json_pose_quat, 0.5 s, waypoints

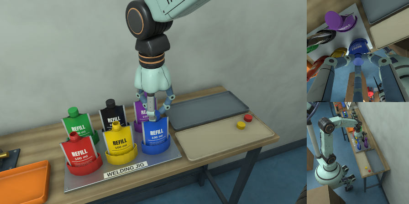R 370 19 164, -1 0 -100, -98 -21 1, 21, tips 0 -17 146, 16 9 145, -17 10 146. Camera 33 278 523, 63 -48 -61, -63 -77 -4
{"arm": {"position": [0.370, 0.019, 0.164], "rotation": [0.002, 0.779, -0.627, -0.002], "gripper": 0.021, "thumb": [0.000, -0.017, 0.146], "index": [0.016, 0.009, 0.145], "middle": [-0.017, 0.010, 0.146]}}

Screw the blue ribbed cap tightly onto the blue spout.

{"arm": {"rotation": [0.002, 0.857, -0.515, -0.001], "gripper": 0.037, "thumb": [0.000, -0.027, 0.146], "index": [0.024, 0.014, 0.146], "middle": [-0.024, 0.014, 0.146]}}
